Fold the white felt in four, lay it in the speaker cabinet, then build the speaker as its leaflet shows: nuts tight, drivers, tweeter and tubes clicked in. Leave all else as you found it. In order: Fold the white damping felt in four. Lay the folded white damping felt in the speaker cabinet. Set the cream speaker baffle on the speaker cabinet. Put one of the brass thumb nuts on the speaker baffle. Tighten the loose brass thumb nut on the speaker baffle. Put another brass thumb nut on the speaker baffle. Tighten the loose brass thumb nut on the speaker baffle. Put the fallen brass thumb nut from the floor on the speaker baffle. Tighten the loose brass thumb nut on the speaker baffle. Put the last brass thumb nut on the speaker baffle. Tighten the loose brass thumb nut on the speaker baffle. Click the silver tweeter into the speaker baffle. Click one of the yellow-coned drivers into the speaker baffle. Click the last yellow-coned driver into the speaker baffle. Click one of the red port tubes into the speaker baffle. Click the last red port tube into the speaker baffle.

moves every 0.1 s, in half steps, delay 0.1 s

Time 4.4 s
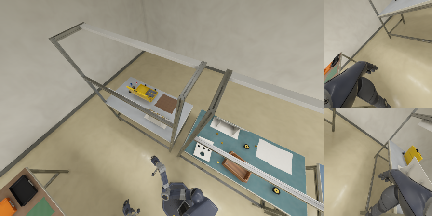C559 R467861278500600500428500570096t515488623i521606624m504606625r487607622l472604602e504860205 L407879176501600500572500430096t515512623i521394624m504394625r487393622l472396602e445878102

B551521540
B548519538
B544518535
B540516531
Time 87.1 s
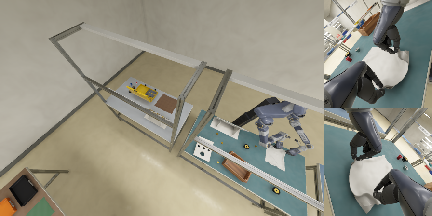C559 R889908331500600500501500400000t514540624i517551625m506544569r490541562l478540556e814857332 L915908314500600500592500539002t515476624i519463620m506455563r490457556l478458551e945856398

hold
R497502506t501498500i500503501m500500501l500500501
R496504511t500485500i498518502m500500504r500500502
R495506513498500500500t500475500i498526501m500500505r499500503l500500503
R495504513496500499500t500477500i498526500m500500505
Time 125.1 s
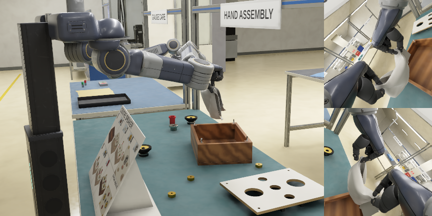C514 R557581656527596505567477570004t514521624i519536620m507545563r490543556l478542551e525549556 L552581684527596505412522542004t515476624i518459622m506455563r489457556l478458551e441559696

B503481453
B502487467
B502494484
hold
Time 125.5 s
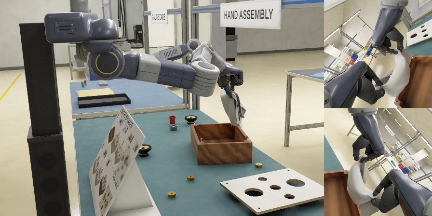C514 R571581627528596501577477560004t514522624i519536620m507545563r490543556l478542551e526549533 L570581656528596501419522554004t515476624i518459622m506455563r489457556l478458551e463559684

hold
hold
hold
hold
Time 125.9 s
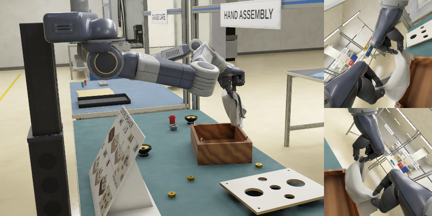C514 R572581627528596501577477559004t514522624i519536620m507545563r490543556l478542551e526549533 L571581656528596501419523555004t515476624i518459622m506455563r489457556l478458551e464559684

hold
hold
hold
hold
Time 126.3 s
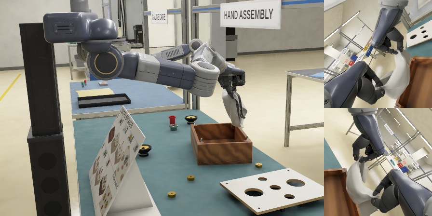C514 R572581626528596501577477559004t514522624i519536620m507545563r490543556l478542551e526549533 L571581656528596501420523555004t515476624i518459622m506455563r489457556l478458551e464559684

hold
hold
hold
hold
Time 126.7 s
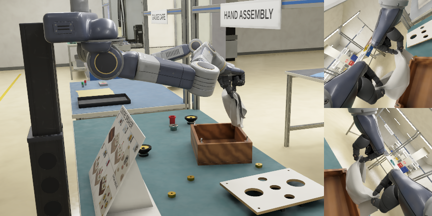C514 R572581627528596501577477559004t514522624i519536620m507545563r490543556l478542551e526549533 L571581656528596501419523555004t515476624i518459622m506455563r489457556l478458551e464559684

L498498497
hold
R486508493499500503500 L487508495499500503500
R471520489500500507500 L472522490500502507500
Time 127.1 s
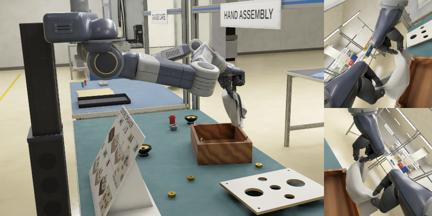C514 R572581627528596501577477559004t514522624i519536620m507545563r490543556l478542551e526549533 L571581656528596501419523555004t515476624i518459622m506455563r489457556l478458551e464559684

R468536488500500514500 L467536491500502514500
R473548489501500519500 L473548492501500519500
R487558492499500520500 L487556492500500522500
R502562496498500523500e493518507 L501562494498500523500
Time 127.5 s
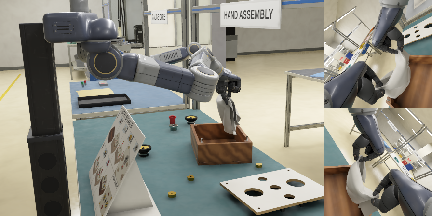C514 R566589625519598501579485559004t514522624i519536620m507545563r490543556l478542551e525554531 L565589655519598501418515555004t515476624i518459622m506455563r489457556l478458551e462562684

R512560499499500520500e493514512 L513562498499500520500
R519558499500500514500e492516513 L519558499500500514500
R518556498501500509500e492518513 L518554498501500509500
R512554497500500507500e492516513 L512554497500500507500
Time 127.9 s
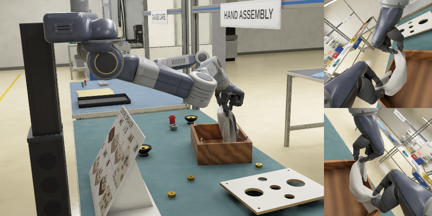C514 R568603625504600500580497559004t514522624i519536620m507545563r490543556l478542551e523558533 L567602654504600500417503555004t515476624i518459622m506455563r489457556l478458551e468562679

R495552496500500507500 L495552496
R477544498 L476546497501500502500
R463542499 L463542499
R459540496 L459538496e467524508
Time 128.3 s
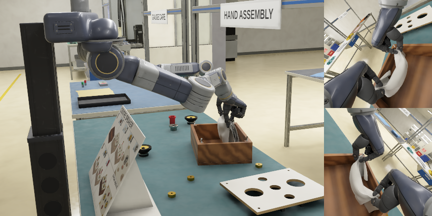C514 R567614625499600499580501559004t514522624i519536620m507545563r490543556l478542551e521562534 L566614654500600500417500555004t515476624i518459622m506455563r489457556l478458551e469566676

R458540495 L457538497
R459540496 L459540496
R459540496 L459540496
R459540496e489520495 L460540498
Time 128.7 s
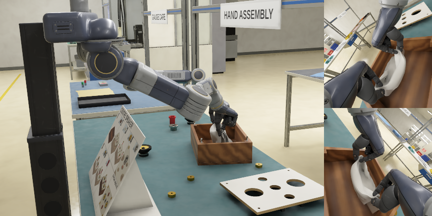C514 R558623625500600500580500559004t514522624i519536620m507545563r490543556l478542551e518568532 L558623654500600500417500555004t515476624i518459622m506455563r489457556l478458551e460572678

R466538496 L466538496
R474534498 L473534496
R482530498 L482530498
R485532496 L484530498
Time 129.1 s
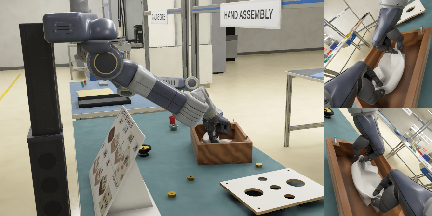C514 R551632625500600500580500559004t514522624i519536620m507545563r490543556l478542551e516573531 L550632654500600500417500555004t515476624i518459622m506455563r489457556l478458551e453578677

R486532497 L486532497
R486530497 L486530497e495506496
R492518498 L489520498
R496506498
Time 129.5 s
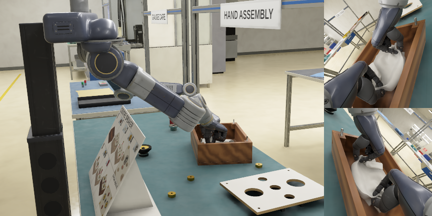C514 R548639624500600500580501560004t514522624i519536620m507545563r490543556l478542551e514576531 L548639654500600500417500555004t515476624i518459622m506455563r489457556l478458551e451581676

hold
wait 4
R501498497
hold
hold
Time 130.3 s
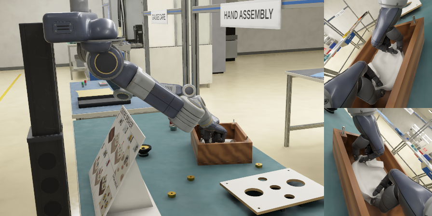C514 R548640624500600500580501559004t514522624i519536620m507545563r490543556l478542551e513576531 L547640654500600500417500555004t515476624i518459622m506455563r489457556l478458551e450581676

hold
Ri501494496 L499498498t502483496i502511494
R498500497t502512498i499506502m500499504r500499502l501499502 L498498501t501489498i500499500m500501503r500502502l500500501
R497500495t502504500i497524506m500500507r500499504l501499503 L497498502t500497500i497480504m500501506r500501504l501501503
R495500496t502499500i496533505m500499510r500498509l501498507 L495498503t500502500i496468504m500502509r500502509l501502507
R495498496i497531503m500499508 L495500503t501505501i497471502m500501508
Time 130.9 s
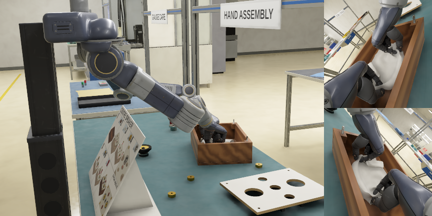C514 R548640624500600500580500559003t514526624i518544622m507544566r490542558l479541553e513577531 L547640654500600500417500555003t514474624i518454623m506456566r490458558l478459552e450581676

R495498496i498522500m500500502 L495500503m500500505
R497498495i499507500m500500502l500500502 L495498503i500495499l500500502
R495500496i500499500r500499501 L495498503t500501500m500499501r500501501
R495500496 L495498503i500502500
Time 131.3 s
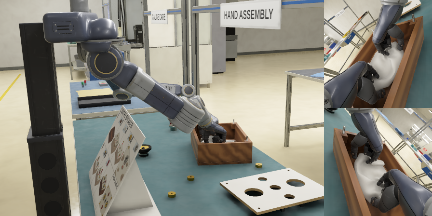C514 R548640624500600500580500559023t515522624i515575625m507544572r490541565l479540558e513577530 L546640655500600500417500555022t515479625i515426625m506457573r490459565l479461558e449581676

R495498496t500505500i500499500 L495498503
Rt501510499i501495499m500500498r500500498l500500499 L497498502
R497498495t501514498i501491498m500500497r500500497l500500497 L497498502
Rt500510499i501492499m500500497
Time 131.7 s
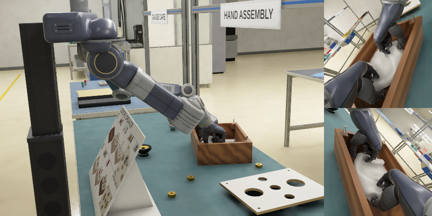C514 R547640623500600500580500559017t515525624i515572625m507543574r490540566l479540559e513577530 L546640657500600500417500555021t515479624i515428625m506456574r490460566l478460559e449581676

Rt500504500i500497500m500500497r500500497
Rt499499501i499501501m500500497r500500497l501501498
Rm500500497l501501498
Rr499501498l500501498
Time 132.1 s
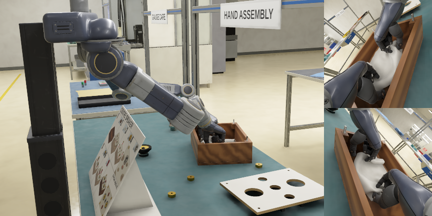C514 R547640623500600500580501559006t516534623i516566624m507544570r490540562l479540556e513577530 L546640657500600500417500555021t515479624i515428625m506456574r490460566l478460559e448581676

Rr499501500l500499500
R499496498i500501500m500500501r500501501l500499501 L498496497
R499480498t500499500m499500503r500500502l500499502 L498484497
R499464498r500500502l500500502e512484497 L499472496
R499454496t500491501i500503501r500500502l500500502e515480494 L505472489500496500500
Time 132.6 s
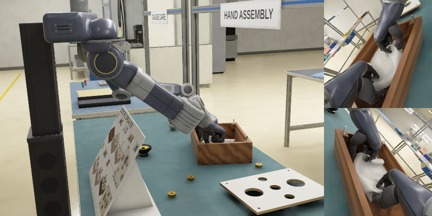C514 R547638623500600500580501559008t515533624i515567625m507543569r490541561l479540555e513577529 L546639657500600500417500555021t515479624i515428625m507456574r490460566l478460559e448581676

R503450493t500489501i500505501m500500502r500500502e514482493 L510478479500494500500
R508436490m500500502r500500502l500500502e515478490 L516486467500492500500
R512424485m500500502r500500502e518472488 L520492465500488500500
R517416482m500500502r500500502e522466485 L521494464500486500500
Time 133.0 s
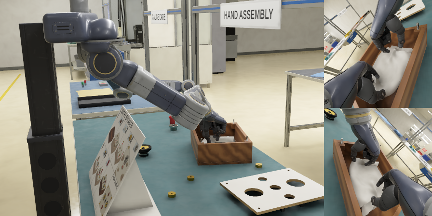C514 R548627622500600500580500559020t515523624i515572626m506543572r490541564l478540558e516573528 L548634653500600500414500552021t515479624i515428625m507456574r490460566l478460559e450580677

R514420481m500500502l501500501e521466488 L521496464500488500500
R512434485 L523500465502492499500
R508452490 L526502470502494499500
R503474493l500499501 L529504471
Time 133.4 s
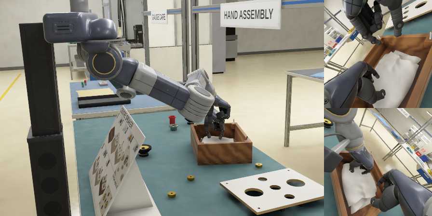C514 R551610619500600500580500559022t515521625i515573626m506543574r490541566l479540559e520566525 L553634646500600500410500544021t515479624i515428625m507456574r490460566l478460559e455580675

R501490497 L528508474
L523514480
L517516486
L509520492
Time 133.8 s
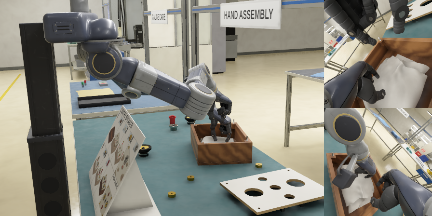C514 R552607618500600500580501559022t515521625i515573626m506543574r490540566l479539560e521565524 L559636640500600500410499543021t515479624i515428625m507456574r490460566l478460559e461579671

L499520496
L496512498
hold
hold
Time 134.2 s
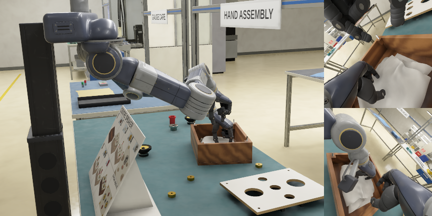C514 R552607618500600500580500559022t515521625i515573626m506543574r490540566l478539560e521565524 L561640640500600500410500543021t515479624i515428625m507456574r490460566l478460559e463580669

L493480504
L489462512e493486519
L486450522e491482526
L483446528e487482523
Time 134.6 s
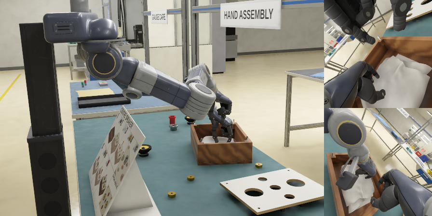C514 R552607618500600500580501559022t515521625i515573626m506543574r490540566l478539560e521565524 L560636641500600500410500543021t515479624i515428625m506456574r490460566l478460559e461579672

L480442538e484482526
L475438546
L465438545
L458436541
